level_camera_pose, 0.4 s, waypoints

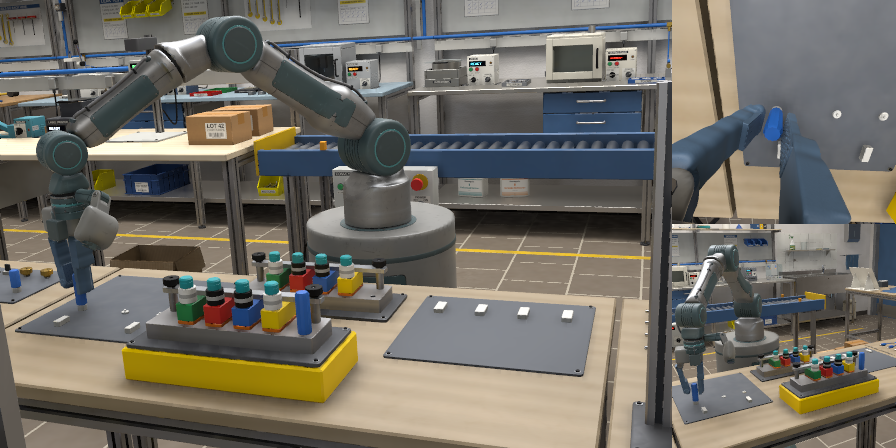R -496 447 1394, 0 100 1, 82 0 -57, 25. Base. Camera 496, -2 25 97, 100 6 0
R376612599500600501582500443025 B500500500

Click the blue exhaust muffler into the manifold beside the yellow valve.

R376612599500600501581500442009
